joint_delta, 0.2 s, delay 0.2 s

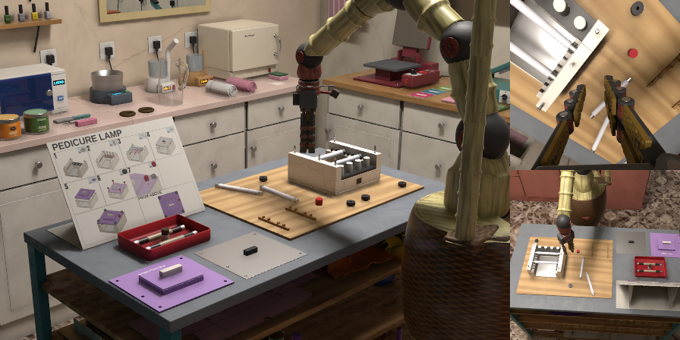R joints 11 20 28 80 -1 52 -45, 646 -126 169, 0 -1 -100, -56 83 -1, 29. Torso joints 264. Base. Camera -692 1731 844, 61 -73 -31, -77 -64 0

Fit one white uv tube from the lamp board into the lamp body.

R435588507441505461924500 B500500500
